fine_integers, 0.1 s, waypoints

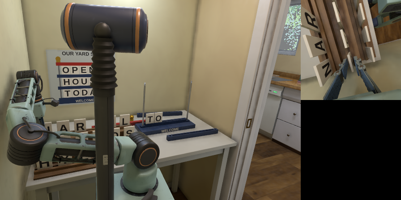R 289 387 116, 2 -11 -99, -99 -14 0, 24. Base. Camera -584 154 572, 92 -27 -30, -26 -96 6
28897,38745,11625,23165,-20160,1268,2412,0,0,0

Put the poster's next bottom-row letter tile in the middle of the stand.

28886,38740,11664,23159,-20162,1269,14,0,0,0
